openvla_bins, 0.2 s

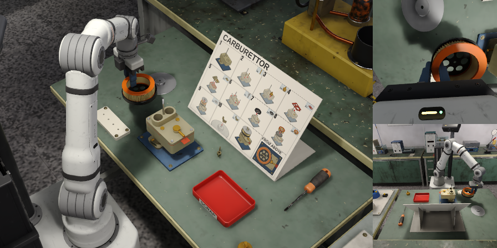R -189 -147 1759, 0 69 72, 62 57 -54, 17. Base. Camera 1292, 0 -68 -73

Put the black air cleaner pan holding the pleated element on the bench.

123 145 157 128 128 128 0 128 128 128
